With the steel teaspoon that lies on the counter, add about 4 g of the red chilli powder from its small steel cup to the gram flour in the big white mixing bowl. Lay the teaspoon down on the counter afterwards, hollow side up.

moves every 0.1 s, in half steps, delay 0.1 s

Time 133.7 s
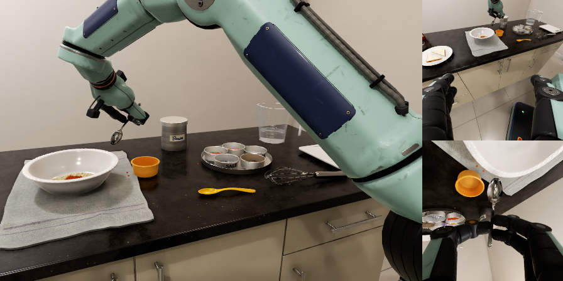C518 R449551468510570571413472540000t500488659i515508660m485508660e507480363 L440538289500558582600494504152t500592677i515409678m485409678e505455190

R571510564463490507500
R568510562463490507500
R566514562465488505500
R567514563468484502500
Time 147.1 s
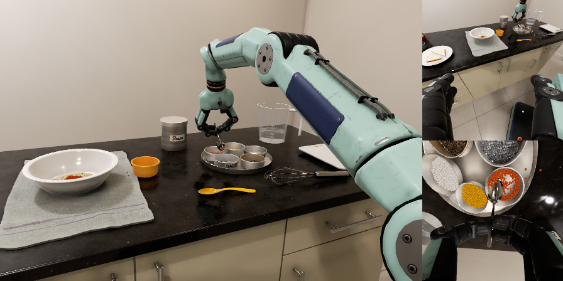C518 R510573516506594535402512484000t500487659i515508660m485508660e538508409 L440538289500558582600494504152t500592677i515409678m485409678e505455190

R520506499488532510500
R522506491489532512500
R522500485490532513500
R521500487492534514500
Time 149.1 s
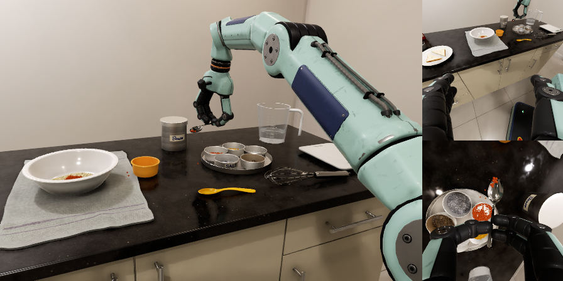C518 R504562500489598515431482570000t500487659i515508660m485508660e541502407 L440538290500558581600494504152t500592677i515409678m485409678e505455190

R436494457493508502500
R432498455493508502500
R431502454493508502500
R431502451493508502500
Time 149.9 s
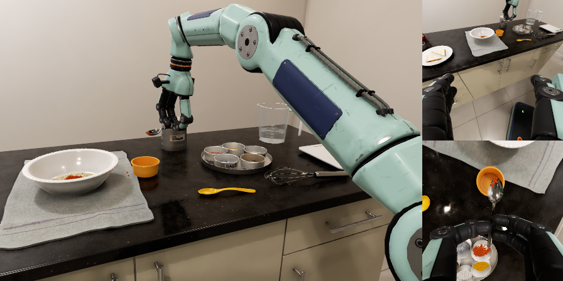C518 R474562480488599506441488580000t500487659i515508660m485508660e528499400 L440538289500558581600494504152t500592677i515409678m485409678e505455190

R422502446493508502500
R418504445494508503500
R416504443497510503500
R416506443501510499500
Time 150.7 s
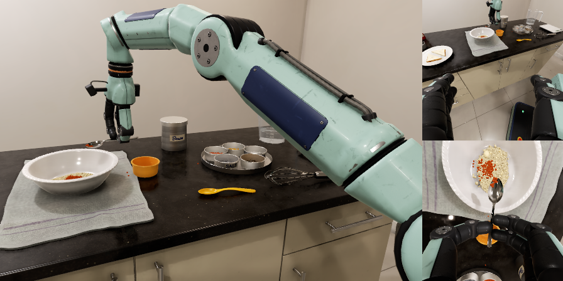C518 R440565457492599510450487586000t500487659i515508660m485508660e509501388 L440538289500558581600494504152t500592677i515409678m485409678e505455190

R451508468514504491500
R462506476511502494500
R480504486
hold
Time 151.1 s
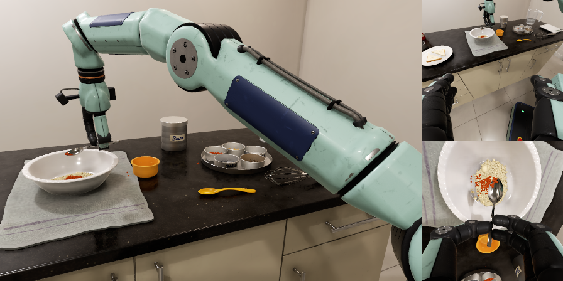C518 R431566451498598519451483586000t500487659i515508660m485508660e500504381 L440538289500558581600494504152t500592677i515409678m485409678e505455190

hold
hold
R500498500
hold
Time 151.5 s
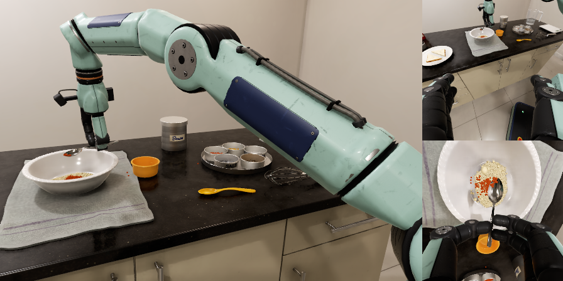C518 R430567451498598519451482586000t500487659i515508660m485508660e499505380 L440538289500558582600494504152t500592677i515409678m485409678e505455190

hold
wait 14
Rt500503498i500498500m500497498
hold
hold
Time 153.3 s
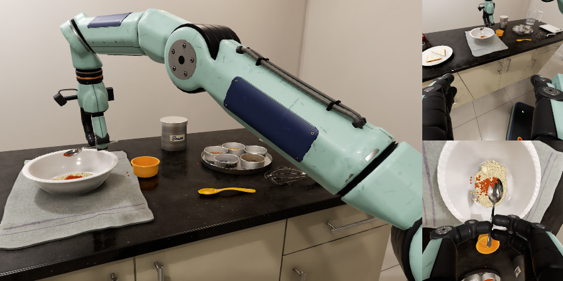C518 R430567451498598519451482586000t500487659i515508660m485508660e499505380 L440538289500558582600494504152t500592677i515409678m485409678e505455190

hold
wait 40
R499496499507500496500
R497494497514498491500
R496492496521496487500
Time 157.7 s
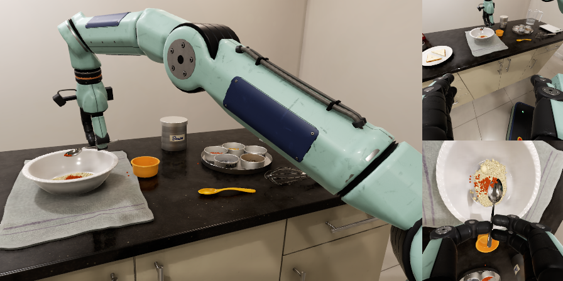C518 R430566451500598522451481585000t500487659i515508660m485508660e499504380 L440538290500558581600494504152t500592677i515409678m485409678e505455190

R496490496526494484500i500498498m500498498
R494490495528492482500
R493488493529492481500
R491490495529490481500
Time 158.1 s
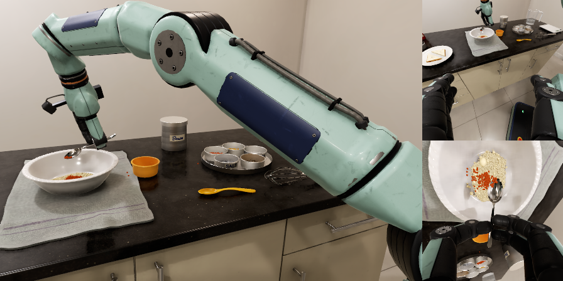C518 R429564451509591540444472578000t500488659i515508660m485508660e495501372 L440538289500558581600494504152t500592677i515409678m485409678e505455190

R490490493529490481500
R490492493528488479500
R490492493528488479500
R490492493528488479500
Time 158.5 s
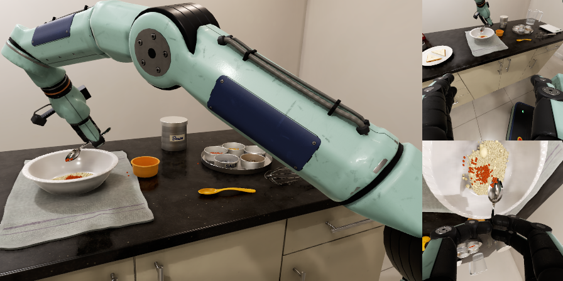C518 R427562450517579558434466566000t500488659i515508660m485508660e490500362 L440538289500558581600494504152t500592677i515409678m485409678e505455190

R490494490528486479500
R488494492526484478500
R488494492525484479500
R488496492525484479500
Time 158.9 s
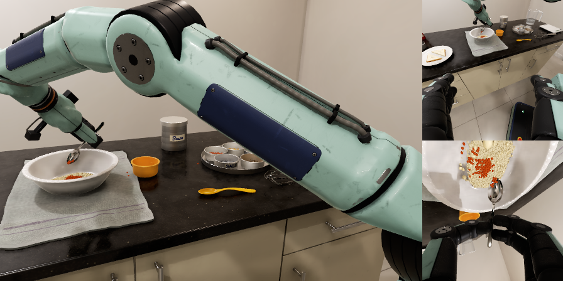C518 R425560449521563574422465552000t500488659i515508660m485508660e486500353 L440538289500558581600494504152t500592677i515409678m485409678e505455190

R488496492523484478500
R487498490522484477500
R486498492522482477500
R486498492521482478500
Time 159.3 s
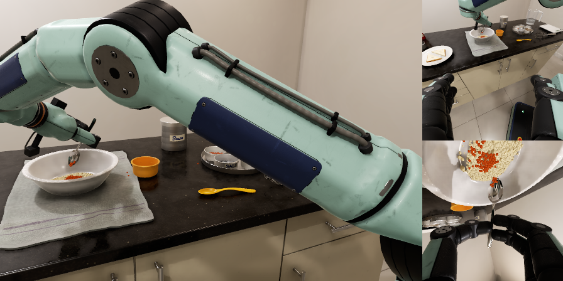C518 R423559447520547586411471536000t500488659i515508660m485508660e482502344 L440538289500558581600494504152t500592677i515409678m485409678e505455190

R488498492519484480500
R494500495512490487500
hold
R514494505497502506500
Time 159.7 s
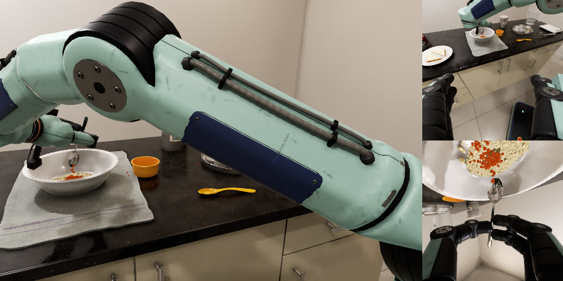C518 R420558446516535592405479525000t500488659i515508660m485508660e480504338 L440538289500558582600494504152t500592677i515409678m485409678e505455190

R527488509490508513500
R539478512484512520500
R544476514480514525500e546440538
R551476518475514526500e554436545
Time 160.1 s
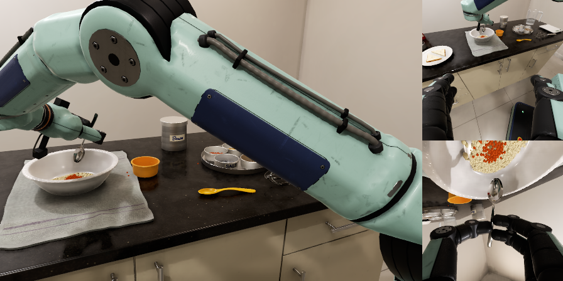C518 R428555448518546587411470534000t500488659i515508660m485508660e486495342 L440538289500558582600494504152t500592677i515409678m485409678e505455190

R553478520474514528500
R551482518473514526500
R550488517474514525500
R550500517472512523500
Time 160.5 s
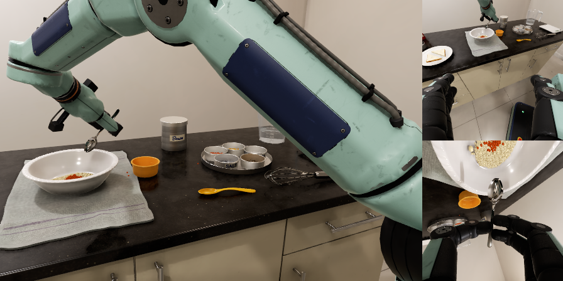C518 R437552452516562577420462547000t500488659i515508660m485508660e495485349 L440538289500558582600494504152t500592677i515409678m485409678e505455190

R550506517471512525500
R550510517468510525500
R550514517470510524500
R549516515470508524500
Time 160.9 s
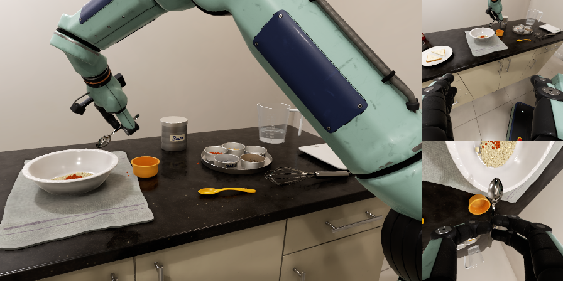C518 R449554455508581559433460563000t500488659i515508660m485508660e511476361 L440538289500558582600494504152t500592677i515409678m485409678e505455190

R546516516468508522500
R546514516467506524500
R544516514467506524500
R546518516465504522500
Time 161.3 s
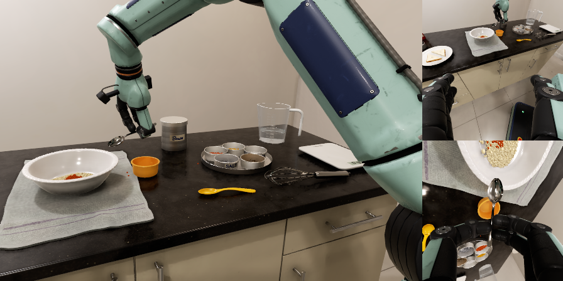C518 R457558457498591541442465574000t500488659i515508660m485508660e521474369 L440538289500558582600494504152t500592677i515409678m485409678e505455190

R547520514465504519500
R556522517464502512500
R564526519462502505500
R573532522460502498500
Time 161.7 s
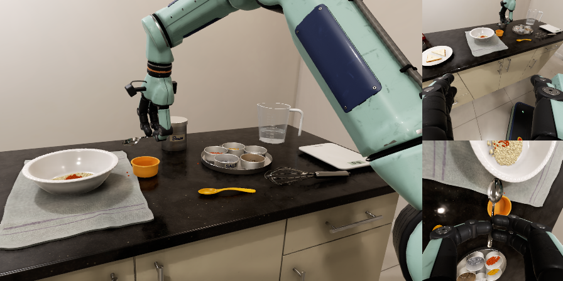C518 R468562460488598518447479582000t500488659i515508660m485508660e531475379 L440538289500558582600494504152t500592677i515409678m485409678e505455190

R576538522460500493500
R576548522462498491500
R573564519463498490500
R561580516470500491500
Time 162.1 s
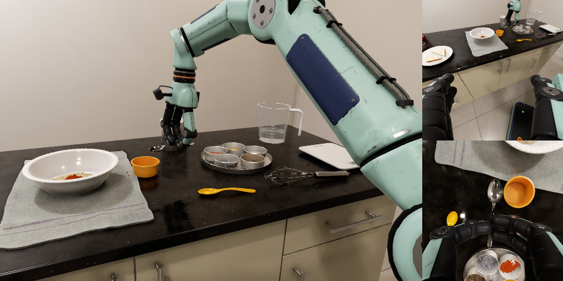C518 R483571464492599490447504585000t500488659i515508660m485508660e532486392 L440538289500558582600494504152t500592677i515409678m485409678e505455190

R546586513477500492500
R530572506484500496500
R514552502491500497500
R507534501
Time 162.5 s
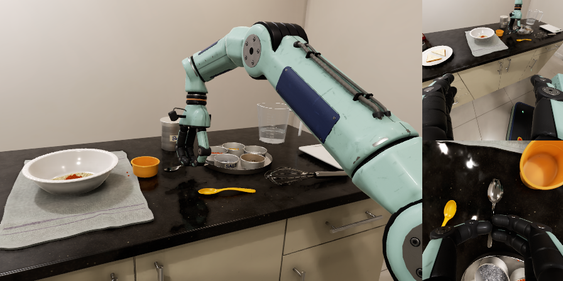C518 R492587465496597475448520583000t500488658i515508660m485508660e531502403 L440538290500558581600494504152t500592677i515409678m485409678e505455190

R503524500
R503518500
R500514500
hold
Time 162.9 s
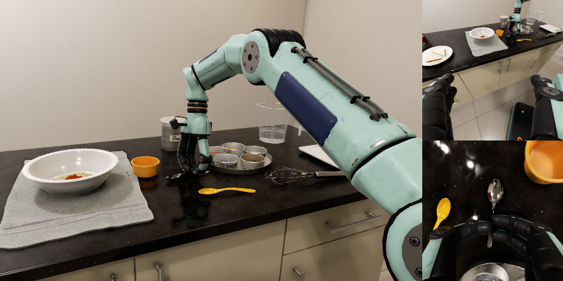C518 R493592465497597474448520583000t500488658i515508660m485508660e531505405 L440538289500558582600494504152t500592677i515409678m485409678e505455190

R500502500
hold
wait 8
Rt500502499i500498500m500499500
Rt500501500i500499500
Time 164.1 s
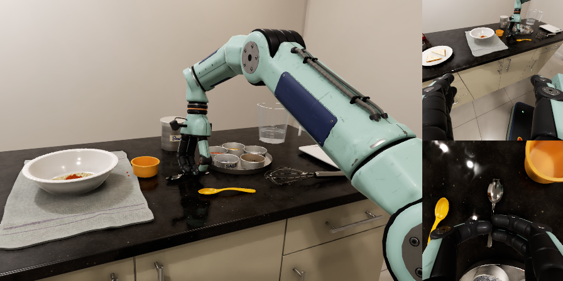C518 R493593465497597475448520583000t500488658i515508660m485508660e531505405 L440538289500558582600494504152t500592677i515409678m485409678e505455190

Rt500499500i500501500m500501500
hold
Rt500498500i500502500m500502500
Ri500502500m500502500
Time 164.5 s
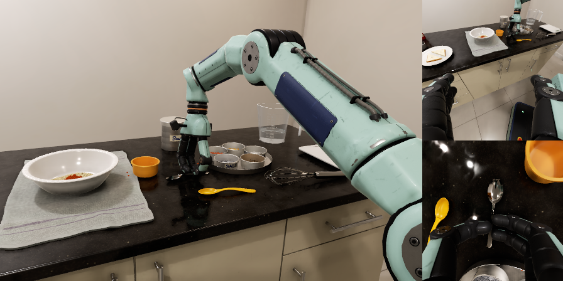C518 R493593466497597475448520583000t500487659i515509660m485508660e531505405 L440538289500558582600494504152t500592677i515409678m485409678e505455190

Rt500496500i500504500m500505500
Rt500493500i500508500m500511501
Rt500492500i500510500m500515501
Rt500496500m500514501
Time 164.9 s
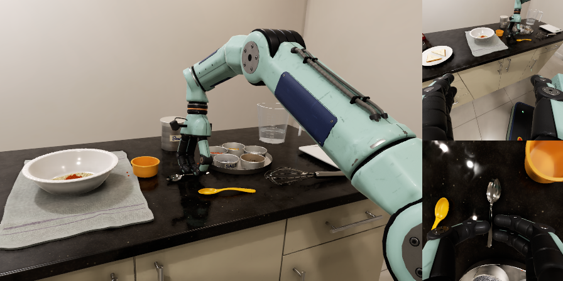C518 R493592466497597475448520583011t500481659i515515660m485514659e531505405 L440538289500558582600494504152t500592677i515409678m485409678e505455190

Rm500512501
Rm500509502
R500500500
R500490500m500505503
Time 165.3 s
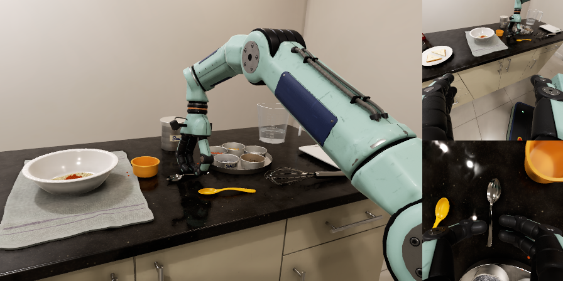C518 R493592465497597475448520583021t500478659i515521660m485523658e531505404 L440538289500558582600494504152t500592677i515409678m485409678e505455190

R500474500m500503503
R500452497m500498501
R503434494501500501500m500494500
R505432491513500504500m500494499
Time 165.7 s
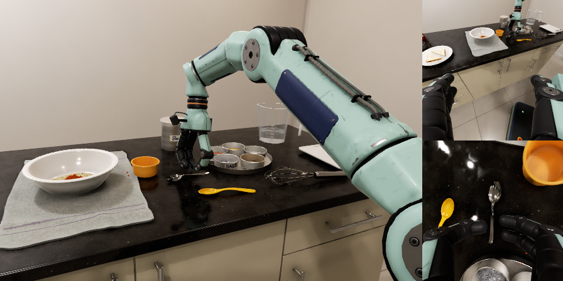C518 R493587465497597475448520583023t500478659i515521660m485527661e532503404 L440538290500558581600494504152t500592677i515409678m485409678e505455190

R507438487521502506500
R507440484529504510500
R508442483531504510500m500499500
R509444481534504510500
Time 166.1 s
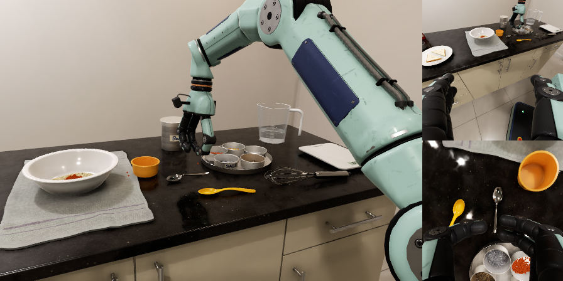C518 R494574463492599488448506585020t500478659i515521660m485521660e538485394 L440538289500558581600494504152t500592677i515409678m485409678e505455190

R508446480534504510500
R509446478534504510500
R511448477534504510500
R513448474533504512500
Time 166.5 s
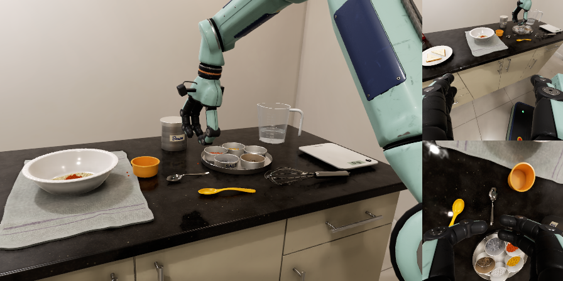C518 R496562460484598513451480585020t500479659i515521660m485521660e551467379 L440538289500558581600494504152t500592677i515409678m485409678e505455190

R515448473533504512500
R515452473531504510500
R511456474530502509500
R509464478524502506500
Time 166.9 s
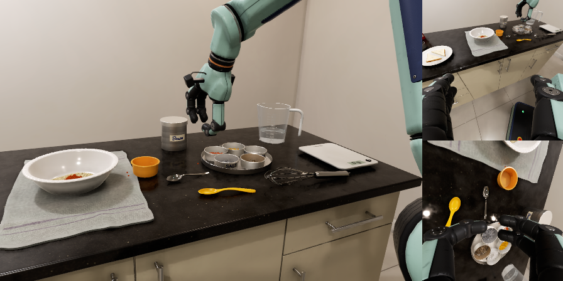C518 R498551455477590537457456579020t500479659i515521660m485521660e568458365 L440538289500558581600494504152t500592677i515409678m485409678e505455190

R508472483519502507500
R505486491510502504500
R501496496
hold
